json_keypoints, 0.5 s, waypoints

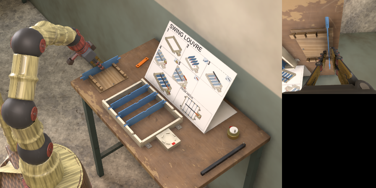R 469 398 43, 43 8 -90, -14 99 2, 18. Base. Camera -43 -1093 1551, 29 61 -74, 88 -47 -4
{"arm": {"points": [416.9, 388.8, 151.1, 471.4, 379.2, 42.9, 466.2, 416.7, 43.6]}, "base": [0.0, 0.0, 0.000]}

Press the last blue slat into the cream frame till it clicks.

{"arm": {"points": [416.4, 389.2, 151.4, 469.7, 388.2, 43.4, 466.9, 408.5, 43.7]}, "base": [-0.1, -0.2, 0.000]}
